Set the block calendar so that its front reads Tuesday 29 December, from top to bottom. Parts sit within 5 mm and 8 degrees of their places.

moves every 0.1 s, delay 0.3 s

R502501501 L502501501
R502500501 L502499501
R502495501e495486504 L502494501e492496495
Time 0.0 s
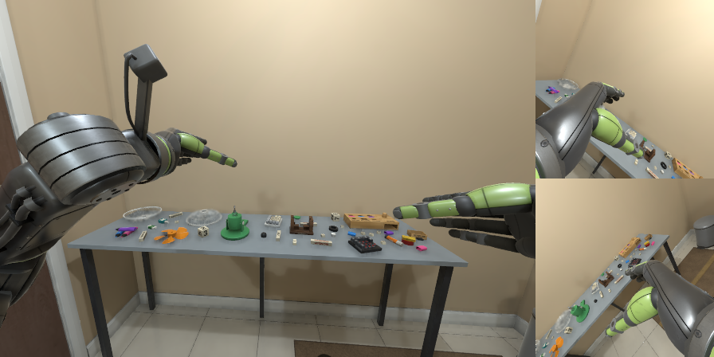C511 R554527311445535576583510555096t515488623i521606624m504606625r487607622l472604602e627542242 L471508343560524576570530436096t515512623i521394624m504394625r487393622l472396602e403550306 E514511

R501489501e495479504 L502488501e492489494
R501483501e495474505 L502482501e492484494
R502479501e495472505 L501478501e493482495
R502474501e494469505 L501474501e494479495
R502477501e494470505 L502477502e493480495
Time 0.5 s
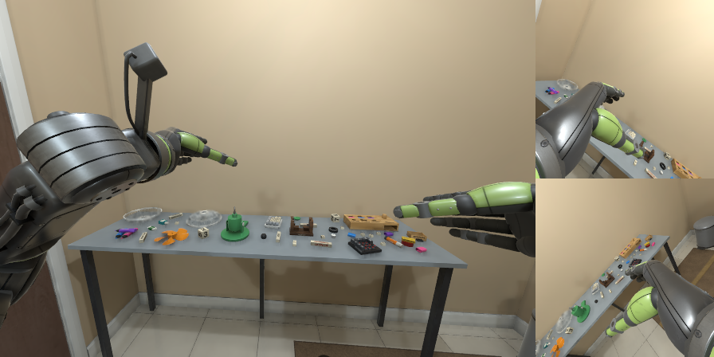C511 R554527311445535576583510555096t515488623i521606624m504606625r487607622l472604602e627542242 L471508343560524576570530436096t515512623i521394624m504394625r487393622l472396602e403549306 E514511

R502480501e495471505 L502480501e492481495
R502480501e495471504 L502480501e492481495
R502479502e495471504 L502479501e492481494
R502481501e495472504 L502480501e492482494
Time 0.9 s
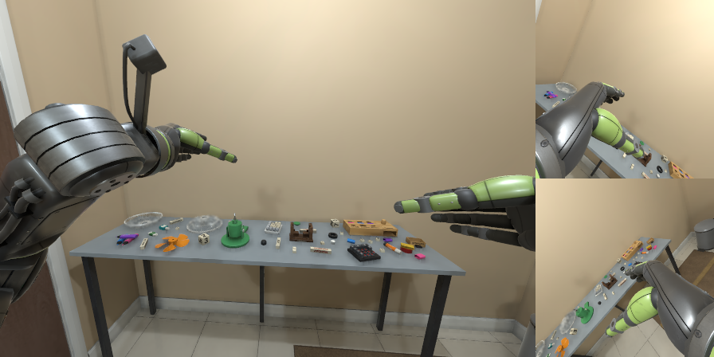C511 R554525311445535576583510555096t515488623i521606624m504606625r487607622l472604602e627541242 L471506343560524576571530436096t515512623i521394624m504394625r487393622l472396602e404549306 E514511

R502482501e495472504 L502481501e492483494
R502481501e495472505 L502480501e492483495
R502481501e495472505 L502480502e491483494
R502481501e495472505 L502481502e491483494
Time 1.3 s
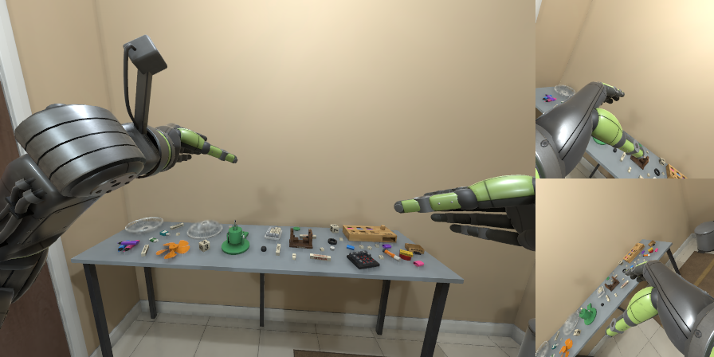C511 R554525311445535576583510555096t515488623i521606624m504606625r487607622l472604602e627541242 L471507343560524576571530436096t515512623i521394624m504394625r487393622l472396602e404549306 E514511

R502481501e495471505 L501481501e491483494
R502480501e495470505 L502479501e491481494
R502479502e495470504 L502478501e491480494
R502480502e495470504 L502479501e491482494
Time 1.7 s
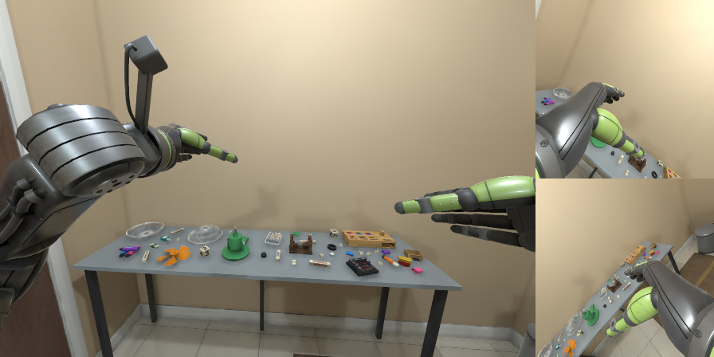C511 R554526311445535576583510555096t515488623i521606624m504606625r487607622l472604602e627541242 L471507343560524576570530436096t515512623i521394624m504394625r487393622l472396602e404549306 E514511

R502485501e496472504 L502484501e490485494
R501491501e496478504 L502491501e489490493
Re496486505
R502500501
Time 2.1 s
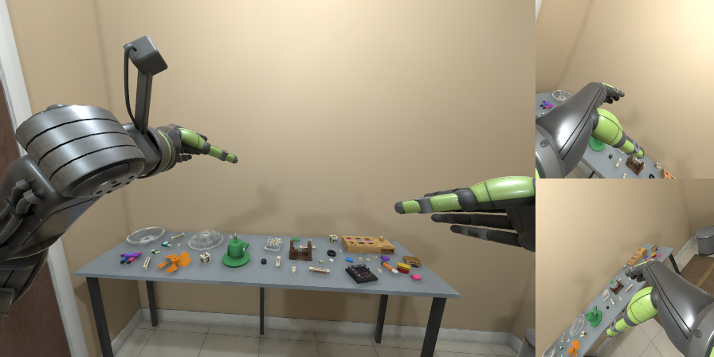C511 R554526311445535576583510555096t515488623i521606624m504606625r487607622l472604602e627541242 L471507343560524576570530436096t515512623i521394624m504394625r487393622l472396602e404549306 E514511

L502499502
hold
hold
L502500501
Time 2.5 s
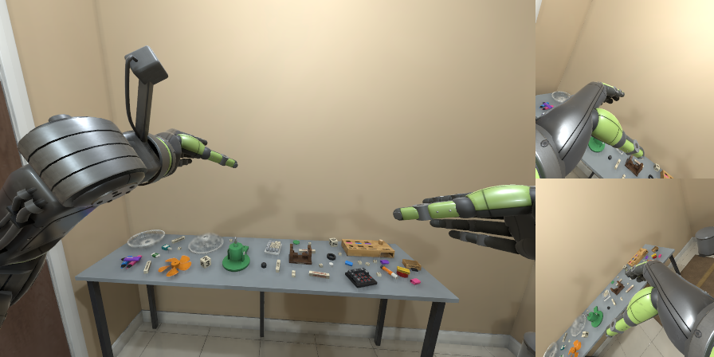C511 R554528311445535576583510555096t515488623i521606624m504606625r487607622l472604602e628542242 L471509343560524576571530436096t515512623i521394624m504394625r487393622l472396602e403550306 E514511

Ri499500500m500493500r500499500
Ri497500500m500467494r500480501l501492504
Ri495500500m501444473r501448487l503463506
Ri495500500m502448456r502437457l507439486
Rm501471460r502457447l507445457
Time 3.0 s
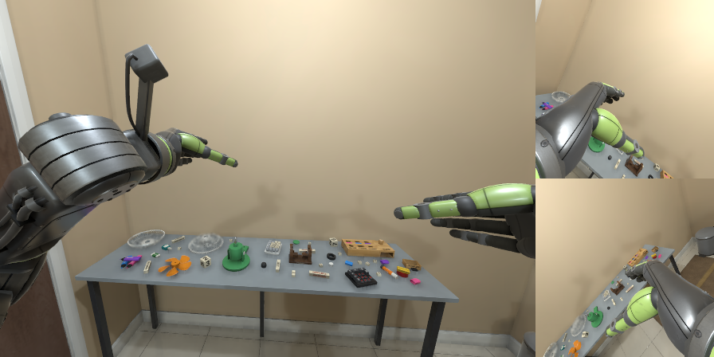C511 R554527311445535576583510555096t515488623i521606624m504605625r487606622l472604602e628542242 L471508343560524576570530436096t515512623i521394624m504394625r487393622l472396602e403550306 E514511

Rr502484459l505472452
Rm501498492r501498486l501496471
Rm501499494r500500498l500501493
Rr500500498l500500498
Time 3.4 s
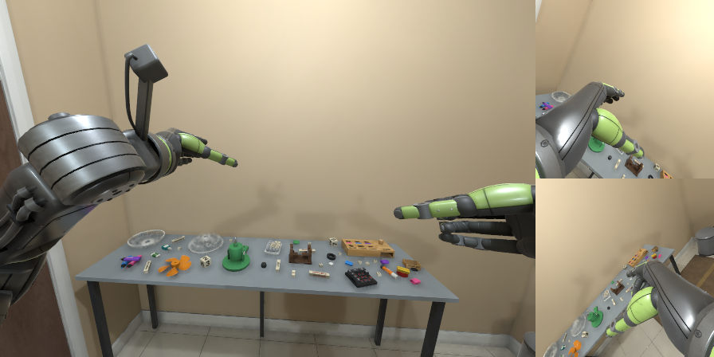C511 R554527311445535576583510555072t515488623i516605624m505545585r489541584l478543590e627542242 L471508343560524576570530436096t515512623i521394624m504394625r487393622l472396602e403550306 E514511

Rm500500497r500501497l500500498
Rr500500498l500500498 Li499500500m500504500
Rr500500498 Li498500500m500524497r500516501l500505502
Rr500500499 Li496500500m501551480r500543492l502529507
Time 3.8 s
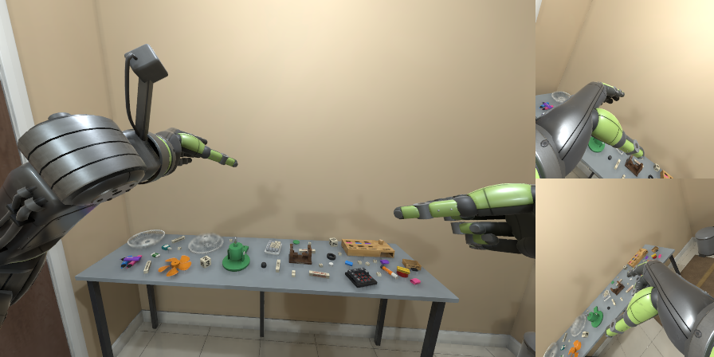C511 R554527311445535576583510555072t515488623i515605624m506543575r490540569l479539562e627542242 L471508343560524576571530436096t515512623i521394624m504394625r487393622l472396602e403550306 E514511

Li495500500m502555456r502563465l506558491
Lm502535456r503549448l507559464
Lm501513472r502524457l505534455
Lr501504479l501508467
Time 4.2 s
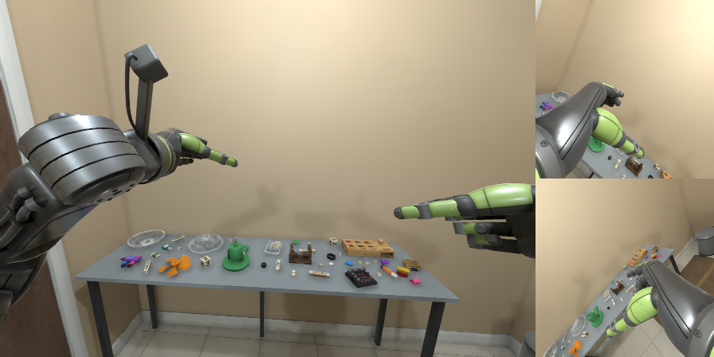C511 R554527311445535576583510555072t515488623i515605624m506543574r490540566l479539560e627542242 L471508343560524576571530436090t515512623i519394624m504420621r487411622l472404606e403550306 E514511

Lm500502495l500500486
Lr500500498l501500495
Lr500499496l501500497
R501501501 Lm500500499r500500498
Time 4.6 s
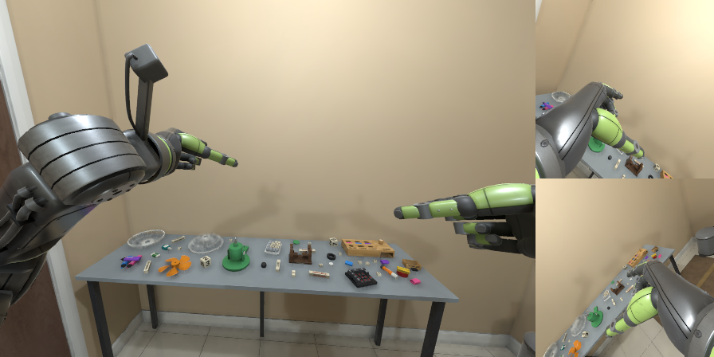C511 R554527311445535576583510555072t515488623i515605624m506543574r490540566l479539560e627542242 L471508343560524576571530436071t515512623i515396624m506456578r490461571l478461565e403549306 E514511

R499502502499499502500 Lr500500498l500500499
R495504502497497506500 Lr500500499
R490506503496495509500
R485508503494494513500e494493509
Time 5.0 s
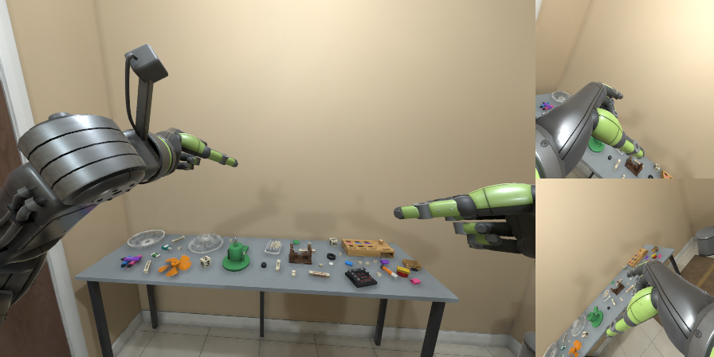C511 R554527311445535576583510555072t515488623i515605624m506543574r490540566l479539560e627542242 L471508343560524576570530436071t515512623i515396624m506457575r490460567l479461560e403549306 E514511

R480508502492492517500e494493508
R477508501490491521500e495495509
R474509499487490524500e495497512
R470507497484489528500e495498513
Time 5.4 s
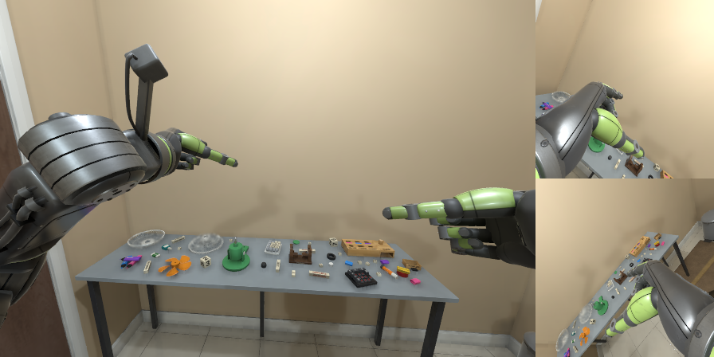C511 R549529311436531570577524559072t515488623i515605624m506543574r490540566l479539560e627543244 L471508343560524576570530436071t515512623i515396624m506457574r490460567l479461560e403549306 E514511

R467504495481489532500e494498514
R466499492478490536500e493499515
R466493490474490539500e493500516
R468487489470490542500e493501516
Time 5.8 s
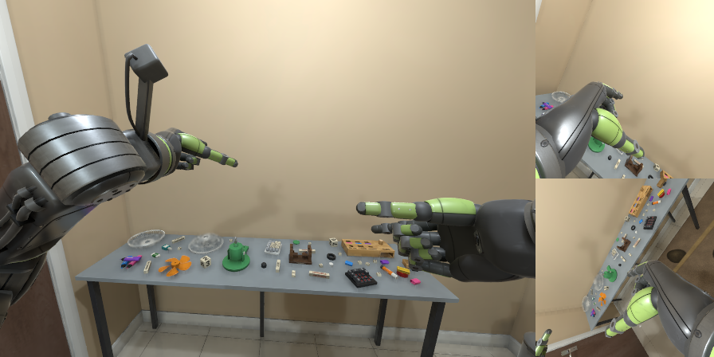C511 R535532309418517555553559561072t515488623i515605624m506543574r490540566l479539560e627544246 L471508343560524576571530436071t515512623i515396624m506457574r490460566l479461560e403550306 E514511

R471481490466491544500e493501517
R476475492461491545500e492502518
R482468496458491546500e491501518
R489463501455491547500e491503518
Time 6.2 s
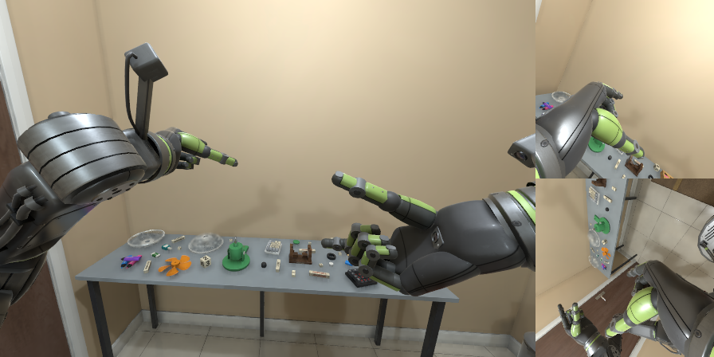C511 R519528304411484542499594533072t515488623i515605624m506543574r490540566l479539560e626546251 L471508343560524576571530436071t515512623i515396624m506457574r490460566l479461560e403549306 E514511

R496460508451491548500e491503518
R503461517448490549500e490503518
R511463526446490549500e490504518
R519469536445490548500
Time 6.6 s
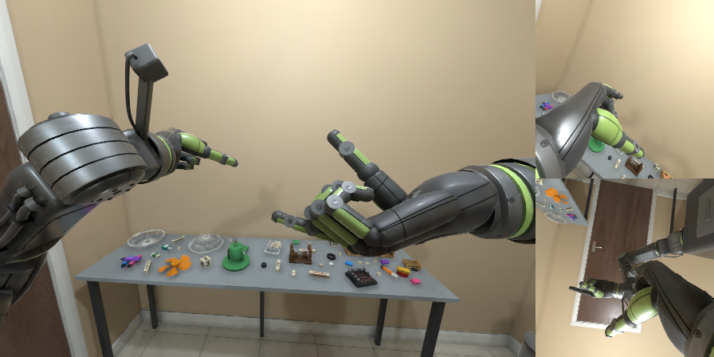C511 R511513302427457553437573473072t515488623i515605624m506543574r490540566l479539560e624550258 L471508343560524576571530436071t515512623i515396624m506457574r490460566l479461560e403549306 E514511

R524477544445490549500
R528488552444491549500
R530501558444492549500
R530514560446493548500
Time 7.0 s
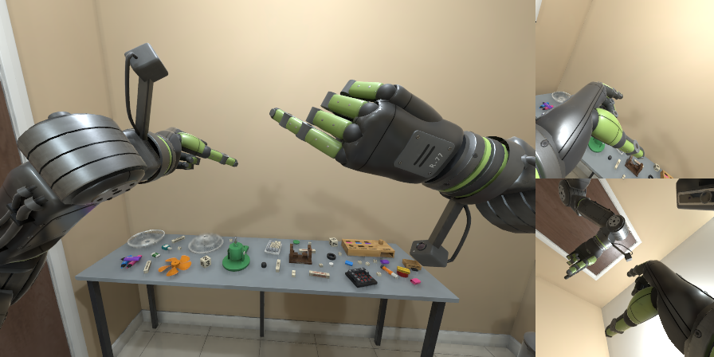C511 R514498313448467579424477440072t515488623i515605624m506543574r490540566l479539560e621555264 L472508343560524576571530436071t515512623i515396624m506457574r490460566l479461560e404549306 E514511

R530527559447495548500e486508518
R528539556449498546500e487507516
R525549550450501544500e487506515
R521558543452503542500e485507516
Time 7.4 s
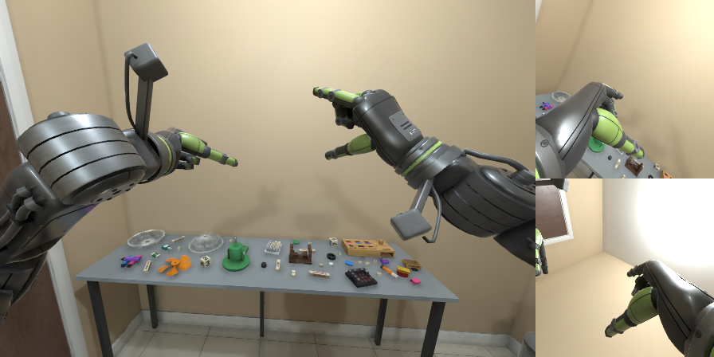C511 R526498337448502586477403489072t515488623i515605624m506543574r490540566l479539560e617560270 L472508343560524576571530436071t515512623i515396624m506457574r490460566l479461560e404549306 E514511

R517563534454506538500e486508515
R513565525456508534500e487509514
R509565516459509530500e488507512
R506563508462510525500e487507512
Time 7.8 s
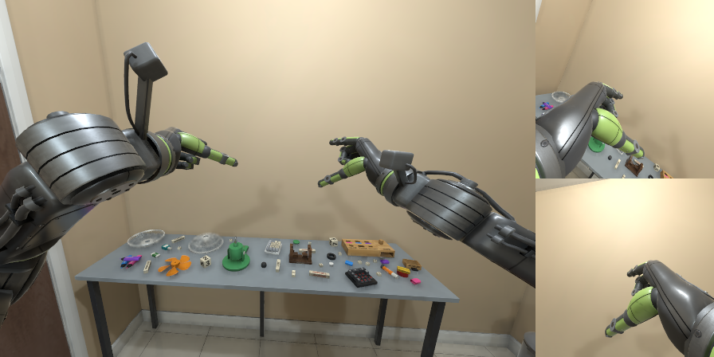C511 R535519358437526573539429559072t515488623i515605624m506543574r490540566l479539560e614565274 L471508343560524576571530436071t515512623i515396624m506457574r490460566l479461560e403549306 E514511

R504560501464510521500e487507512
R503553496468510517500e489504510
R502547493472510514500
R501542490474509511500
